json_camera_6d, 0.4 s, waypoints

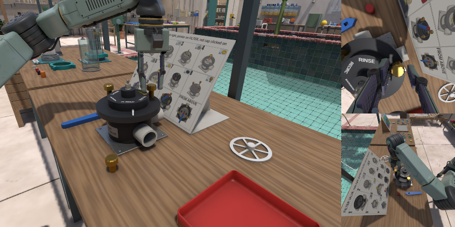R -55 -88 587, -3 89 45, 96 -9 26, 37. Camera 331, 3 -89 -45
{"arm": {"position": [-0.055, -0.088, 0.587], "rotation": [-0.273, -0.443, 0.854, 0.961, -0.094, 0.258], "gripper": 0.037}}

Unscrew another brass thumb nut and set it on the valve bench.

{"arm": {"position": [-0.055, -0.088, 0.587], "rotation": [0.581, -0.344, 0.737, 0.813, 0.289, -0.506], "gripper": 0.037}}
